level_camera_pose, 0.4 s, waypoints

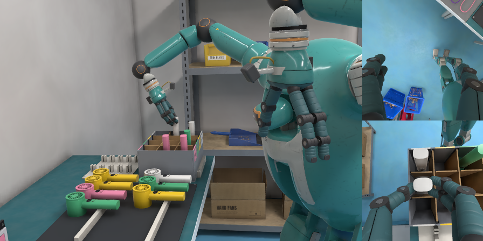R -47 336 1459, 50 86 -10, -17 -2 -99, 22, tips 0 -21 145, 12 21 147, -12 17 146. L 166 181 602, 0 100 0, -34 0 94, 126, tips 0 75 145, 12 -74 147, -12 -74 147. Base. Camera 497, -1 23 97, 100 5 0
R488584615550586490483498401022t500500500i500500500m500500500 L542545401500600500466500594126t500500500i500500500m500500500 B500500500

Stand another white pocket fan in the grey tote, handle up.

R488588615549586490483498401007t500512496i500485495m500496499
